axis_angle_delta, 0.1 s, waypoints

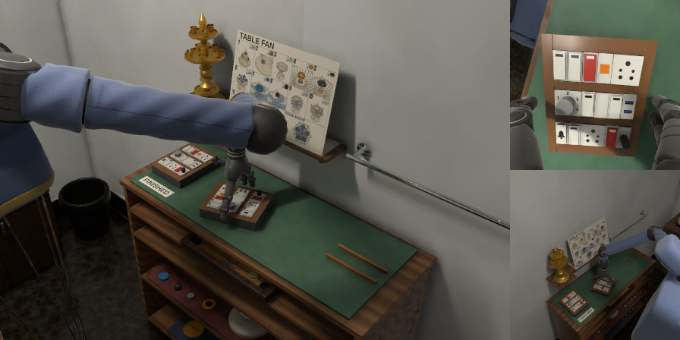R 737 -255 59, -2 1 -100, 95 32 -2, 152, tips 0 -106 168, 15 104 170, -15 104 170. Base. Camera -388 -1335 1238, 62 55 -56, 66 -75 -1

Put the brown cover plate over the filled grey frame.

position: 0.0 0.0 0.8; rotation: -0.60 -0.63 0.50 0.8; thumb: 0.0 0.0 0.1; index: 0.0 0.0 0.1; middle: 0.0 0.0 0.1
base: 0.0 0.0 0.0
